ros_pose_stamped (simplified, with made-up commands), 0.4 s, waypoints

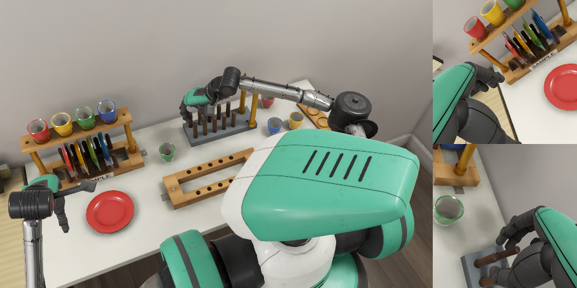R 594 -5 955, 0 0 -100, 71 70 0, 29, tips 15 24 124, 24 68 125, 6 68 125, -10 40 66, -21 39 60. L 355 419 1088, 0 0 -100, -100 0 0, 96, tips 15 12 123, 21 -106 124, 4 -106 125, -13 -107 122, -28 -104 102. Base. Camera -208 277 1946, 55 -25 -80, -39 -92 2
right_pose: {position: {x: 0.5942, y: -0.0054, z: 0.9545}, orientation: {x: 0.386, y: 0.922, z: -0.002, w: 0.002}}
right_gripper: {position: 0.0295}
right_thumb: {thumb_x: 0.0151, thumb_y: 0.0236, thumb_z: 0.1244}
right_index: {index_x: 0.0238, index_y: 0.0678, index_z: 0.1254}
right_middle: {middle_x: 0.0060, middle_y: 0.0684, middle_z: 0.1254}
right_ring: {ring_x: -0.0101, ring_y: 0.0402, ring_z: 0.0664}
right_little: {little_x: -0.0211, little_y: 0.0393, little_z: 0.0596}
left_pose: {position: {x: 0.3554, y: 0.4187, z: 1.0876}, orientation: {x: 0.707, y: -0.707, z: 0.000, w: 0.000}}
left_gripper: {position: 0.0960}
left_thumb: {thumb_x: 0.0150, thumb_y: 0.0120, thumb_z: 0.1231}
left_index: {index_x: 0.0211, index_y: -0.1057, index_z: 0.1242}
left_middle: {middle_x: 0.0040, middle_y: -0.1062, middle_z: 0.1253}
left_ring: {ring_x: -0.0125, ring_y: -0.1069, ring_z: 0.1215}
left_little: {little_x: -0.0281, little_y: -0.1044, little_z: 0.1022}
base: {forward: 0.0000, left: 0.0000, turn_left: 0.000}

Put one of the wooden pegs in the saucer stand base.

right_pose: {position: {x: 0.5953, y: -0.0053, z: 0.9516}, orientation: {x: 0.382, y: 0.924, z: 0.001, w: 0.003}}
right_gripper: {position: 0.0141}
right_thumb: {thumb_x: 0.0155, thumb_y: 0.0321, thumb_z: 0.1229}
right_index: {index_x: 0.0229, index_y: 0.0630, index_z: 0.1247}
right_middle: {middle_x: 0.0060, middle_y: 0.0638, middle_z: 0.1244}
right_ring: {ring_x: -0.0101, ring_y: 0.0403, ring_z: 0.0648}
right_little: {little_x: -0.0209, little_y: 0.0393, little_z: 0.0586}
left_pose: {position: {x: 0.3550, y: 0.4188, z: 1.0878}, orientation: {x: 0.707, y: -0.707, z: 0.000, w: 0.000}}
